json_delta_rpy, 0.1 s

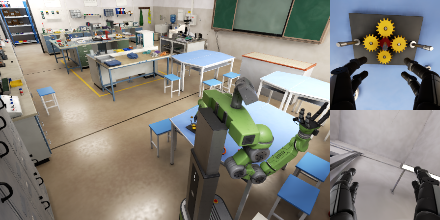R 325 -238 763, -9 -8 99, -99 -8 -9, 126, tips 18 -74 147, 18 74 147, -18 74 147, -18 -74 147. L 124 699 66, -1 -1 -100, -49 87 0, 82, tips 18 50 147, 18 -48 147, -18 -49 147, -18 48 147. Base. Camera -582 -866 1233, 17 84 -51, 98 -19 0

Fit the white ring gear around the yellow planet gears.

{"left": {"position": {"x": 0.0, "y": 0.3, "z": 10.1}, "grip": 0.90, "thumb": {"thumb_x": 0.0, "thumb_y": 5.8, "thumb_z": 0.1}, "index": {"index_x": 0.0, "index_y": -6.2, "index_z": 0.1}, "middle": {"middle_x": 0.0, "middle_y": -5.5, "middle_z": 0.1}, "ring": {"ring_x": 0.0, "ring_y": 5.5, "ring_z": 0.1}}}
